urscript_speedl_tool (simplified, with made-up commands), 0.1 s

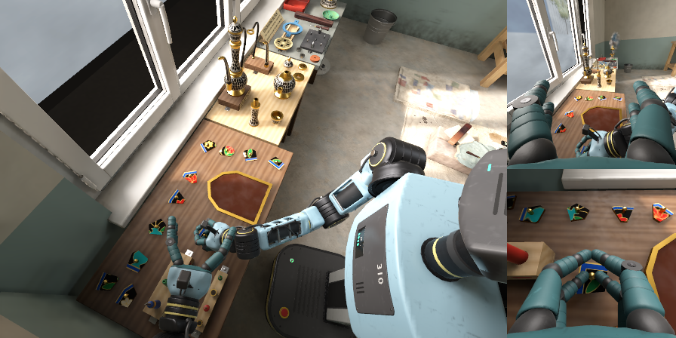R -127 811 209, -67 69 29, 40 0 92, 0, tips 19 -7 130, 19 7 130, -19 12 132, -19 -11 132. L -83 530 143, 13 7 99, 99 8 -14, 112, tips 19 66 131, 19 -66 131, -19 -66 131, -19 66 131. Base. Camera 869, 5 87 49, 100 -6 0

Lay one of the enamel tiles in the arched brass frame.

right: speedl(in_tool([0.029, 0.023, -0.044, 0.12, -0.01, -0.12]), a=5)
right: rq_move(255)
right: set_thumb([0.000, 0.000, 0.000])
right: set_index([0.000, 0.000, 0.000])
right: set_middle([0.000, 0.000, 0.000])
right: set_ring([0.000, 0.000, 0.000])
left: speedl(in_tool([0.000, 0.000, 0.000, 0.00, 0.00, 0.00]), a=5)
left: rq_move(0)
left: set_thumb([0.000, 0.000, 0.000])
left: set_index([0.000, 0.000, 0.000])
left: set_middle([0.000, 0.000, 0.000])
left: set_ring([0.000, 0.000, 0.000])
set_base([0.000, 0.000, 0.00])
